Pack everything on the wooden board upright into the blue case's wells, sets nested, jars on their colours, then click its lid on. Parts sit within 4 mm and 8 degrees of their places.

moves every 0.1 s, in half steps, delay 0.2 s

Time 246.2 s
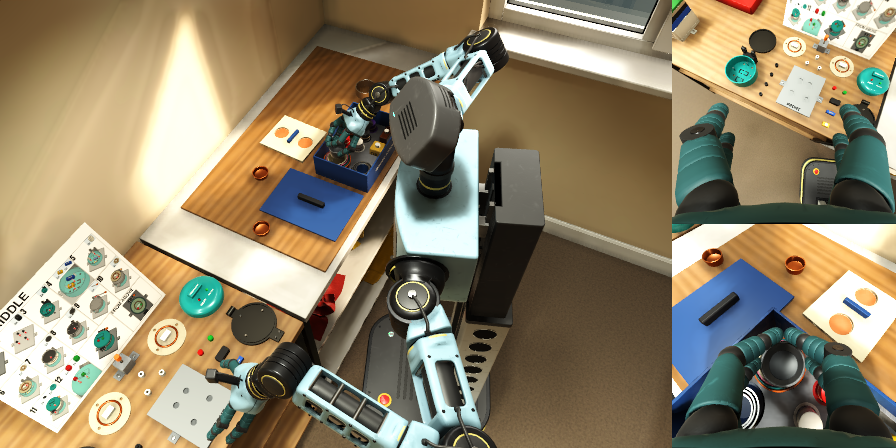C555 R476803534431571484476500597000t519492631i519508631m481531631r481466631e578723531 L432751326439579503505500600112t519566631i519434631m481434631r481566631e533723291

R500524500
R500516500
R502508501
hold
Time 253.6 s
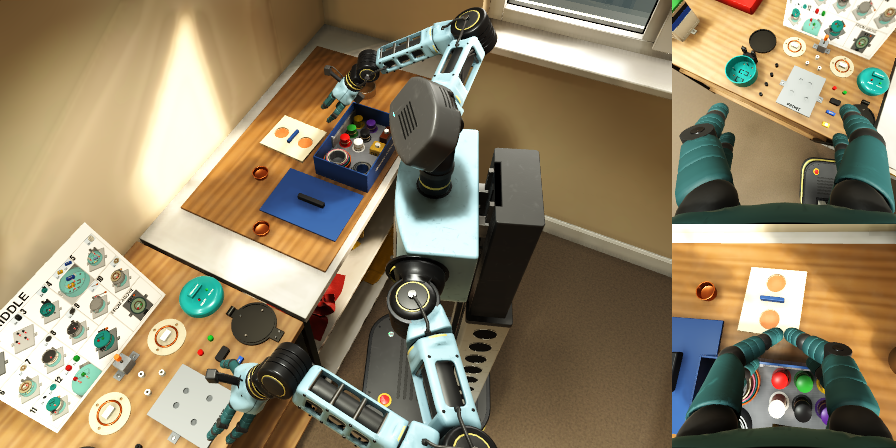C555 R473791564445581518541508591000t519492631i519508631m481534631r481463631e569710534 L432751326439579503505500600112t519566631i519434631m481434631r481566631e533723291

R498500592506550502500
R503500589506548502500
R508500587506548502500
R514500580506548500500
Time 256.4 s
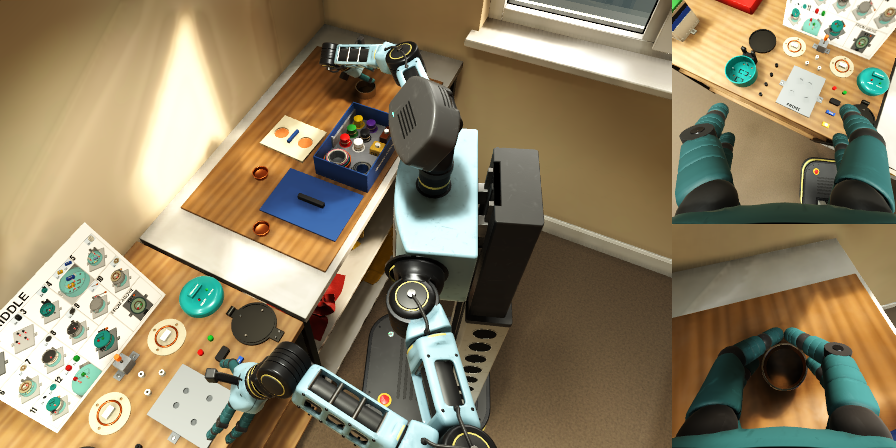C555 R503805619549571550571500430000t519492631i519508631m481534631r481463631e530739543 L432751326439579503505500600112t519566631i519434631m481434631r481566631e533723292

hold
Rm500507500r500493500
hold
Rm500507500r500493500
Rm500507500r500494500
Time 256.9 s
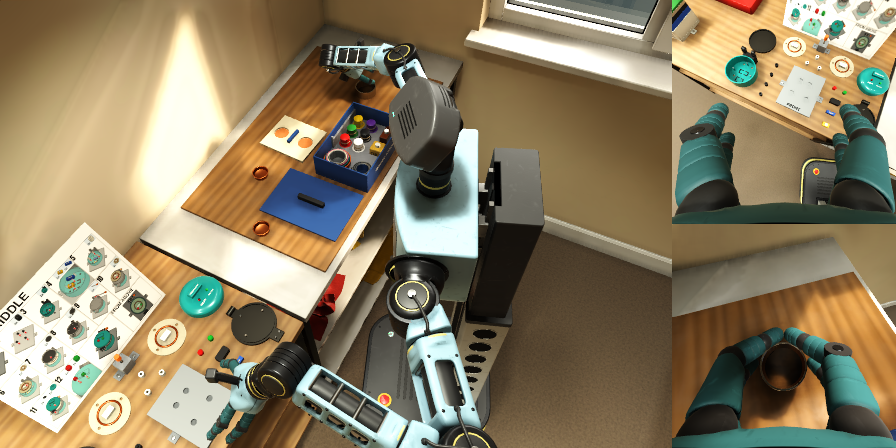C555 R504806619550571550570500429000t519492631i519508631m481537631r481460631e529740543 L432751326439579503505500600112t519566631i519434631m481434631r481566631e533723292

Rm500507500
Rm500506500r500496500
Rm500505500
hold
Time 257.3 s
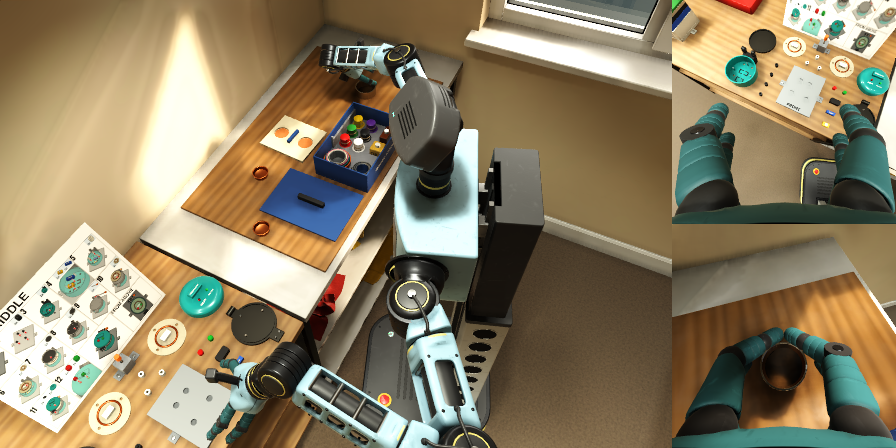C555 R503806619550571550571500429000t519492631i519508631m481545631r481454631e529740543 L432751326439579503505500600112t519566631i519434631m481434631r481566631e533723292

hold
R502520501
R501540503502502501500
R500552500
R500548500
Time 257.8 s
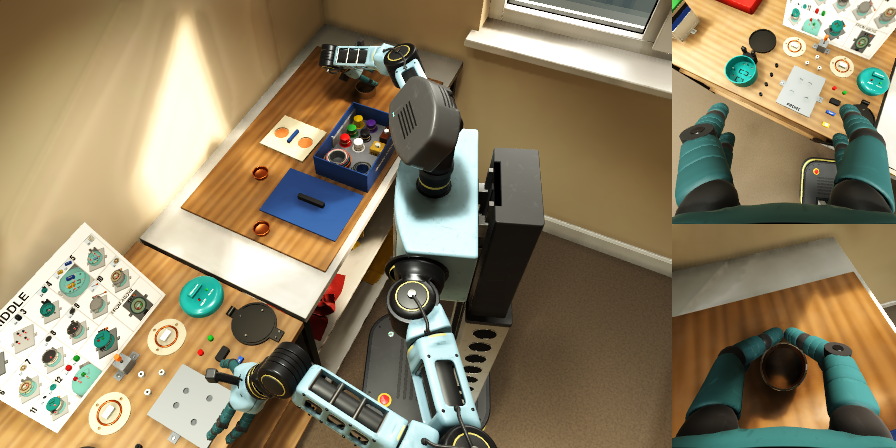C555 R504806619550571550570500429000t519492631i519508631m481548631r481452631e528740543 L432751326439579503505500600112t519566631i519434631m481434631r481566631e533723292

R501540498
R503530499
R503518499
hold
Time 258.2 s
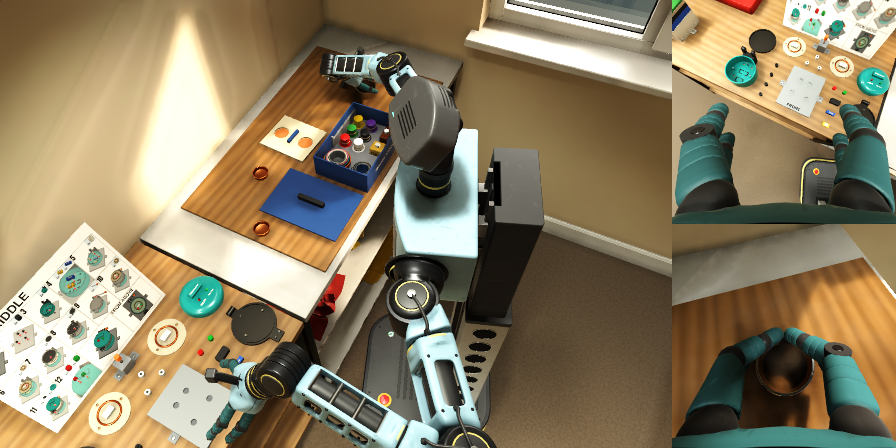C555 R503815619551571549570500428000t519492631i519508631m481548631r481452631e524745541 L432752326439579503505500600112t519566631i519434631m481434631r481566631e533723292

hold
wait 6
Rm500493501r500507501
hold
Rm500493500r500507500
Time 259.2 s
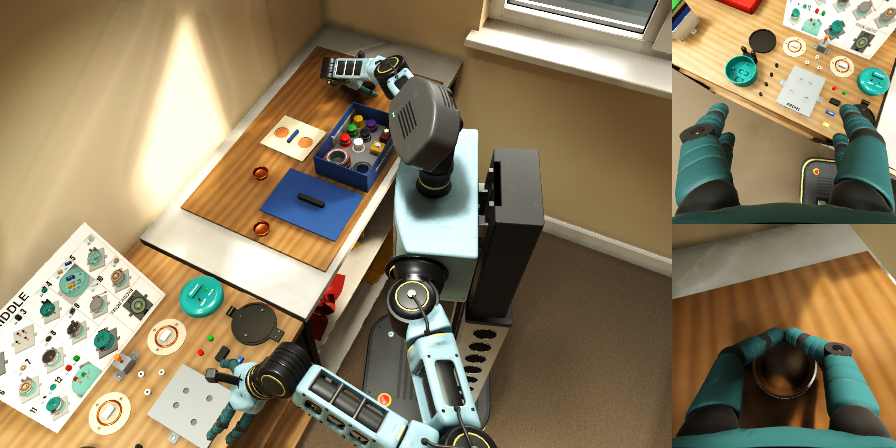C555 R503818619550571550570500428000t519492631i519508631m481548631r481452631e522747540 L432751326439579503505500600112t519566631i519434631m481434631r481566631e533723292

Rm500495500r500505500
Rm500495500r500505500
Rm500493500r500507500
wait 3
R504464495497508501500
R506432489497518503500
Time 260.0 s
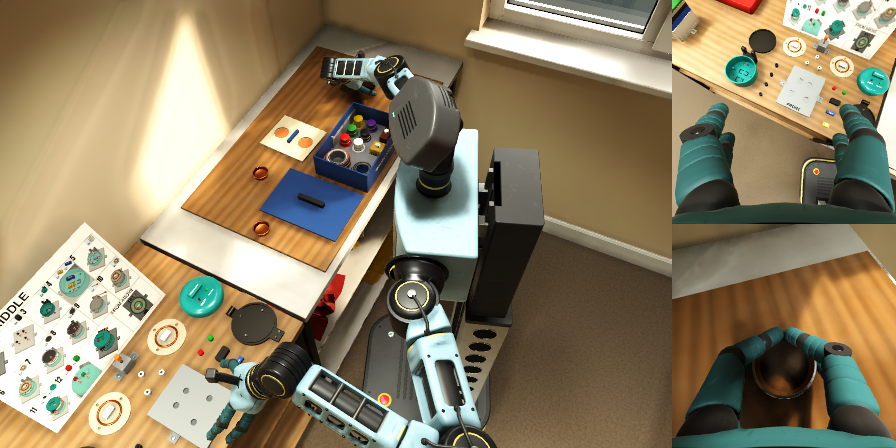C555 R503818619550571550570500428000t519492631i519508631m481542632r481458632e522747540 L432751326439579503505500600112t519566631i519434631m481434631r481566631e533723292

R511402478493528508500
R515394465491536514500
R519398445488540517500
R520410424488542519500
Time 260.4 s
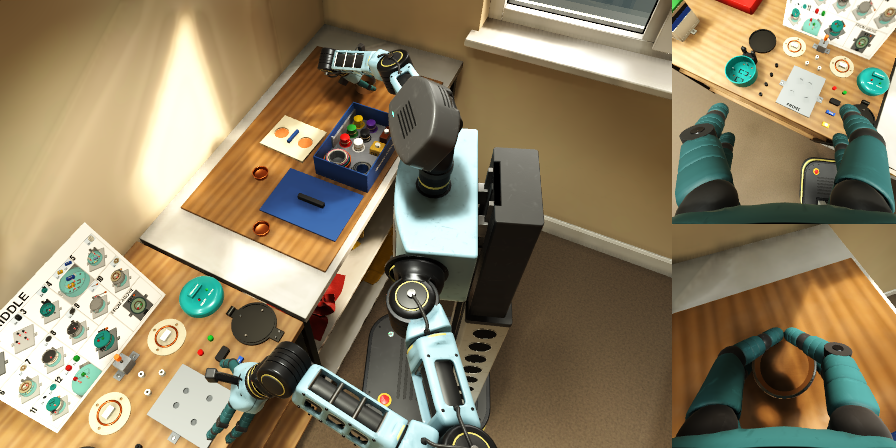C555 R504809618553573544564500423000t519492631i519508631m481542632r481458632e525742542 L432751326439579503505500600112t519566631i519434631m481434631r481566631e533723292

R520430404487542521500
R521448387486542523500
R520468378488542524500
R521482374491542522500e581454490
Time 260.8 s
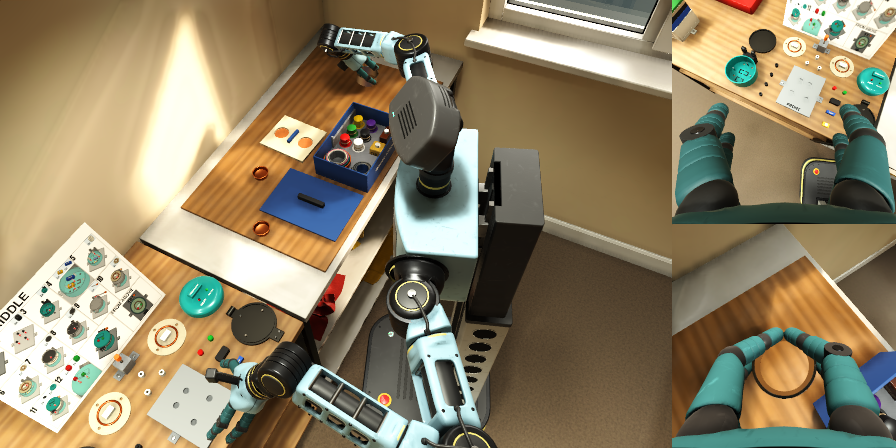C555 R507793606552581527544501410000t519492631i519508631m481542632r481458632e536732544 L432751326439579503505500600112t519566631i519434631m481434631r481566631e533723292

R519490374491544522500e574464486
R517496375493544521500e571472483
R515498379494546519500
R512500384495546515500
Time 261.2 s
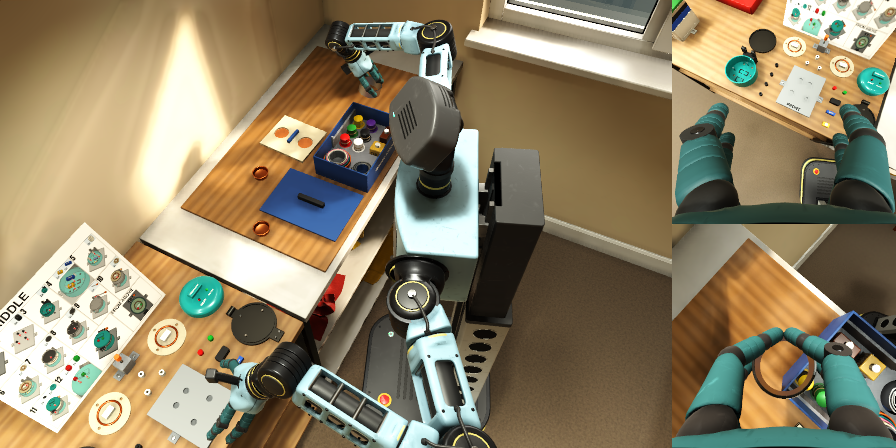C555 R510789584545589511521502402000t519492631i519508631m481542632r481458632e551723543 L432752326439579503505500600112t519566631i519434631m481434631r481566631e533723291

R509500392496548511500
R504498396496550505500
R500498408496550501500
R495500417495548496500
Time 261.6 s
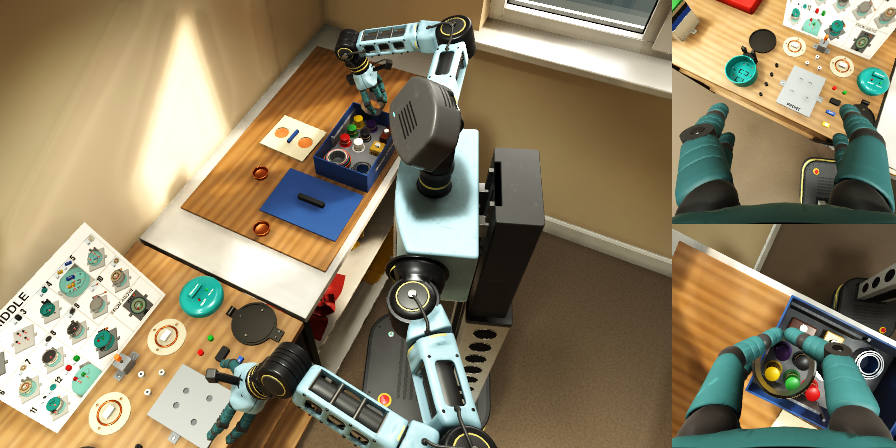C555 R511789566537593501498502400000t519492631i519508631m481542632r481458632e561719540 L432751326439579503505500600112t519566631i519434631m481434631r481566631e533723291

R491500428495548490500
R486500437492546487500
R482500444490544484500
R478500451487542481500
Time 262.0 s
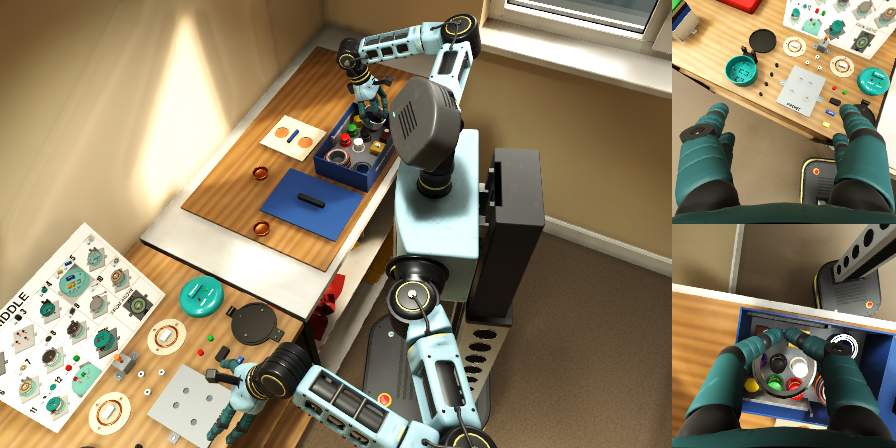C555 R511789549536592487466501406000t519492631i519508631m481542632r481458632e563718539 L432751326439579503505500600112t519566631i519434631m481434631r481566631e533723292

R477500455485542481500
R474502456483542480500
R472502455483540480500
R471500451483540482500
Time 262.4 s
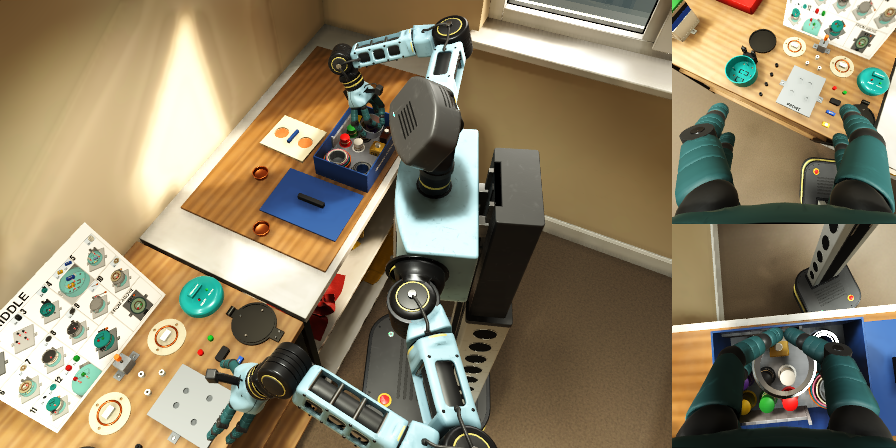C555 R507789539540587471442500418000t519492631i519508631m481542632r481458632e557720541 L432751326439579503505500600112t519566631i519434631m481434631r481566631e533723292

R471500447482540484500
R473502441481540486500
R477506440485538489500
R483514442486534491500
